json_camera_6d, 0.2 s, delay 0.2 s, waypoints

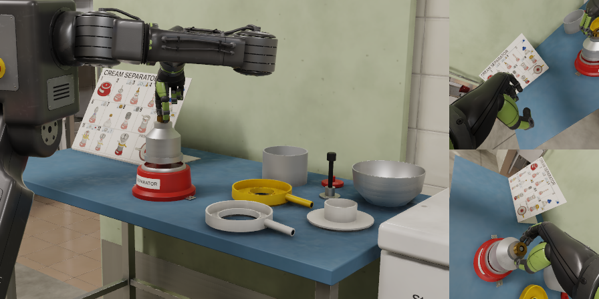R -157 -89 1803, 1 98 21, -20 -21 96, 39, tips 16 20 125, 24 74 125, 6 73 126, -10 40 59, -22 40 54. L -469 -224 1913, -1 98 21, -72 14 -68, 25, tips 16 -19 106, 17 -74 107, 7 -43 74, -10 -40 66, -21 -40 59. Base. Camera 524, 1 -98 -22
{"right": {"position": [-0.157, -0.089, 1.803], "rotation": [-0.979, 0.050, -0.199, -0.205, -0.206, 0.957], "gripper": 0.039, "thumb": [0.016, 0.020, 0.125], "index": [0.024, 0.074, 0.125], "middle": [0.006, 0.073, 0.126], "ring": [-0.010, 0.040, 0.059], "little": [-0.022, 0.040, 0.054]}, "left": {"position": [-0.469, -0.224, 1.913], "rotation": [0.699, 0.156, -0.698, -0.715, 0.139, -0.685], "gripper": 0.025, "thumb": [0.016, -0.019, 0.106], "index": [0.017, -0.074, 0.107], "middle": [0.007, -0.043, 0.074], "ring": [-0.010, -0.040, 0.066], "little": [-0.021, -0.040, 0.059]}, "base": [0.000, 0.000, 0.000]}

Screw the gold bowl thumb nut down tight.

{"right": {"position": [-0.158, -0.091, 1.806], "rotation": [-0.844, 0.118, -0.524, -0.537, -0.190, 0.822], "gripper": 0.040, "thumb": [0.016, 0.019, 0.125], "index": [0.024, 0.075, 0.125], "middle": [0.006, 0.074, 0.126], "ring": [-0.010, 0.040, 0.064], "little": [-0.022, 0.040, 0.057]}, "left": {"position": [-0.470, -0.224, 1.914], "rotation": [0.703, 0.148, -0.696, -0.712, 0.137, -0.689], "gripper": 0.026, "thumb": [0.016, -0.019, 0.107], "index": [0.017, -0.074, 0.108], "middle": [0.007, -0.043, 0.074], "ring": [-0.010, -0.040, 0.066], "little": [-0.021, -0.040, 0.059]}, "base": [0.000, 0.000, 0.000]}
